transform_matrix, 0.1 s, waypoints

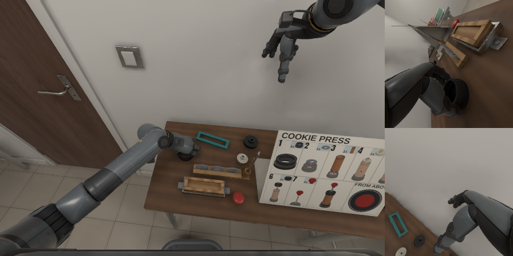R 558 -230 422, 0 0 -100, 100 2 0, 96, tips 17 -13 122, 29 106 123, 6 107 125, -13 40 67. L 510 24 27, 37 -12 -92, 17 98 -6, 59, tips 16 -3 124, 27 -80 125, 6 -77 125, -14 -43 57. Base. Head 0 53. Camera 123 1 698, 61 0 -79, 0 -100 0
right matrix: -0.019 1.000 0.004 0.558 1.000 0.019 -0.001 -0.230 -0.001 0.004 -1.000 0.422; gripper: 0.096; thumb: 0.017 -0.013 0.122; index: 0.029 0.106 0.123; middle: 0.006 0.107 0.125; ring: -0.013 0.040 0.067
left matrix: -0.913 0.174 0.370 0.510 0.136 0.983 -0.125 0.024 -0.385 -0.063 -0.921 0.027; gripper: 0.059; thumb: 0.016 -0.003 0.124; index: 0.027 -0.080 0.125; middle: 0.006 -0.077 0.125; ring: -0.014 -0.043 0.057
base: 0.000 0.000 0.000
head: 0.001 0.919

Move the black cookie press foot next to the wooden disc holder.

right matrix: -0.019 1.000 0.002 0.558 1.000 0.019 0.000 -0.237 0.000 0.002 -1.000 0.421
left matrix: -0.910 0.214 0.354 0.510 0.170 0.974 -0.153 0.002 -0.378 -0.079 -0.923 0.020; gripper: 0.045; thumb: 0.022 -0.042 0.119; index: 0.025 -0.061 0.122; middle: 0.006 -0.061 0.120; ring: -0.013 -0.042 0.057
base: 0.000 0.000 0.029
